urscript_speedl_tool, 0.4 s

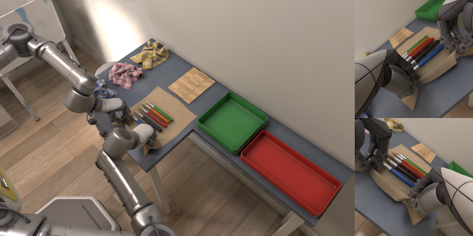R -199 944 532, -6 100 7, 59 -2 81, 0, tips 18 48 132, 25 61 135, 6 59 134, -11 57 131. L -296 943 633, 7 100 -6, -83 2 -56, 0, tips 18 -48 131, 25 -61 135, 7 -58 133, -11 -57 131. Base. Camera 968, -6 83 56, 100 7 0

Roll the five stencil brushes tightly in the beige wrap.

speedl(in_tool([-0.001, 0.027, -0.024, 0.07, 0.00, 0.00]), a=5) # right
rq_move(255) # right
set_thumb([0.000, 0.000, 0.000]) # right
set_index([0.000, 0.000, 0.000]) # right
set_middle([0.000, -0.004, -0.001]) # right
set_ring([0.000, 0.000, 0.000]) # right
speedl(in_tool([-0.003, -0.027, -0.024, -0.08, 0.00, 0.00]), a=5) # left
rq_move(255) # left
set_thumb([0.000, -0.003, 0.000]) # left
set_index([0.000, 0.000, 0.000]) # left
set_middle([0.000, 0.000, 0.000]) # left
set_ring([0.000, 0.000, 0.000]) # left
set_base([0.000, 0.000, 0.000])
